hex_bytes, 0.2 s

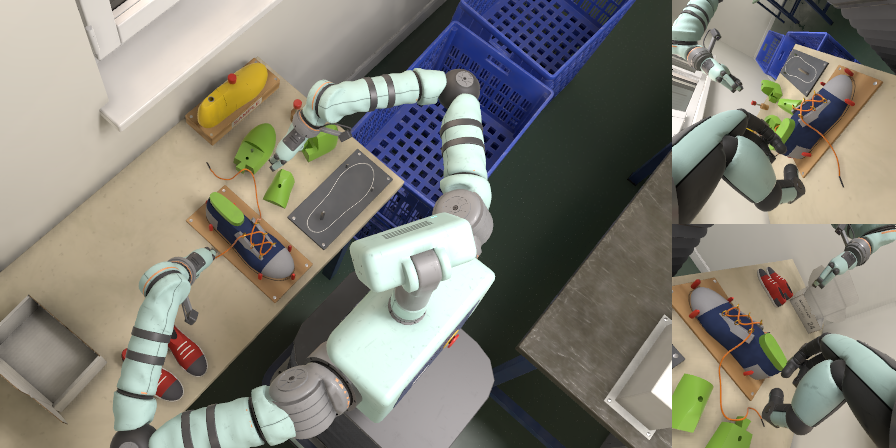R 56 1436 701, -18 97 15, -66 0 -75, 8, tips 15 25 91, 15 54 92, 6 36 62. L -116 1435 440, -19 97 16, -65 0 -76, 8, tips 15 -25 91, 15 -54 92, 6 -37 63. Base. Camera 2436, 12 93 36, 99 -12 0

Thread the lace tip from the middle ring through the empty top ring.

done
